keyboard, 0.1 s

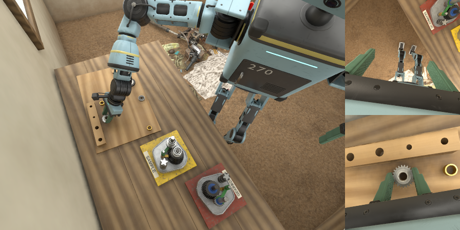R -250 830 421, -44 87 -23, -47 0 88, 39. L 517 443 161, 0 100 0, -94 0 34, 110. Base. Camera 1624, 8 88 47, 100 -9 0

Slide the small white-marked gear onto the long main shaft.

R> x39
